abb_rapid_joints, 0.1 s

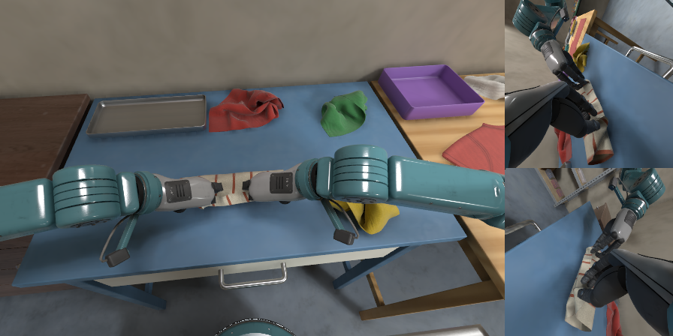R joints 59 45 -70 134 38 -58 -5, 421 -59 824, 42 1 -91, 13 99 7, 11, tips 15 33 124, 21 59 126, 4 60 126. L joints 70 51 -83 134 39 -49 0, 422 74 824, 42 -2 -91, -11 99 -8, 11, tips 15 -34 125, 21 -59 127, 4 -60 125. Torso joints 218. Base. Head -6 54. Camera 178 -7 1261, 58 -6 -81, -10 -99 0
T_ROB_R: MoveAbsJ [58.5,45.2,-70.2,133.9,38.4,-58.0,-5.2], vmax, fine, tool0;
T_ROB_R: g_MoveTo 11.5;
T_ROB_R: Set_thumb [15.4,33.1,123.8];
T_ROB_R: Set_index [21.5,58.7,125.7];
T_ROB_R: Set_middle [4.3,60.4,125.5];
T_ROB_L: MoveAbsJ [70.2,50.7,-82.6,134.0,39.4,-49.4,-0.4], vmax, fine, tool0;
T_ROB_L: g_MoveTo 10.6;
T_ROB_L: Set_thumb [14.9,-33.9,124.5];
T_ROB_L: Set_index [21.3,-58.6,127.2];
T_ROB_L: Set_middle [3.6,-60.4,125.5];
Set_torso [218.3];
Set_base [0.0,0.0,0.0];
Set_head [-5.8,54.3];

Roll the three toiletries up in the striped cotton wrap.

T_ROB_R: MoveAbsJ [58.7,45.7,-70.1,134.2,39.1,-57.7,-5.6], vmax, fine, tool0;
T_ROB_R: g_MoveTo 35.1;
T_ROB_R: Set_thumb [15.4,21.9,124.3];
T_ROB_R: Set_index [21.6,71.3,125.9];
T_ROB_R: Set_middle [4.3,71.5,125.6];
T_ROB_L: MoveAbsJ [70.2,51.2,-82.6,134.4,39.7,-49.2,-0.5], vmax, fine, tool0;
T_ROB_L: g_MoveTo 35.5;
T_ROB_L: Set_thumb [15.0,-21.9,124.4];
T_ROB_L: Set_index [21.0,-71.2,126.1];
T_ROB_L: Set_middle [3.9,-72.3,125.7];
Set_base [0.1,0.1,0.0];
